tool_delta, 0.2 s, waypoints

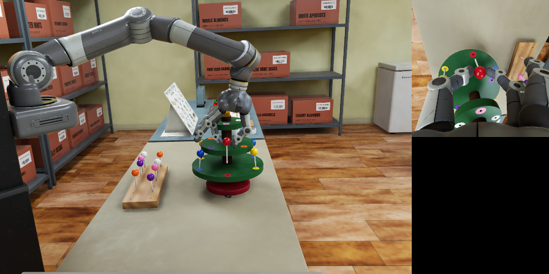R 55 356 1154, -22 98 2, -98 -22 0, 23, tips 0 -25 176, 30 100 174, 0 21 178, -30 101 173. Base. Camera 580, -1 28 96, 100 4 0

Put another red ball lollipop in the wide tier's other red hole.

R500498510500500500485t500506498i500500500m500492497r500500500 B500500500
